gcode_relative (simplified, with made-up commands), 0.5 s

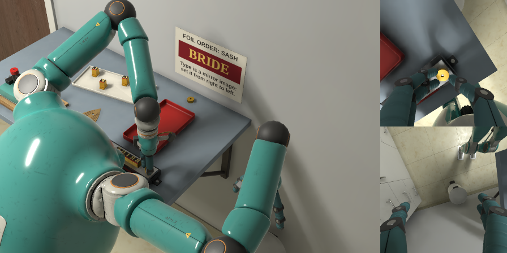R 351 -396 220, 0 0 -100, 0 100 0, 126, tips 0 -75 146, 12 74 147, -12 74 147. L 277 -4 55, -1 1 -100, -45 -89 0, 18, tips 0 18 145, 12 -19 147, -12 -15 147. Base. Camera -277 -888 1207, 46 57 -68, 79 -61 3

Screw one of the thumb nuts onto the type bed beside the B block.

T2 G91 G1 X1.2 Y-0.2 Z2.0 A0.5 B-0.5 C49.0 S21.7
T2 M100 (index) 0.0 1.3 0.1
T2 M100 (middle) 0.0 -3.4 0.1
